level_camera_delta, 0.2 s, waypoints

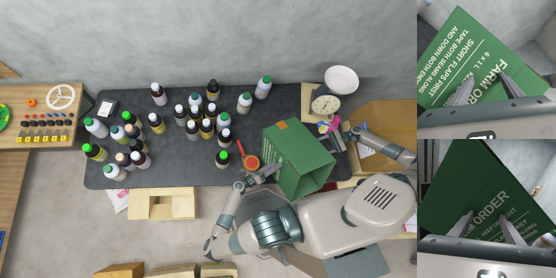R 599 1273 366, -93 17 -33, -36 -21 91, 76. L 371 1263 279, 85 -4 52, 15 -94 -32, 75. Base. Camera 2279, -2 95 32, 100 2 0

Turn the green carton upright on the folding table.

R485481513477499491499 L500481525478499489501 B500500500
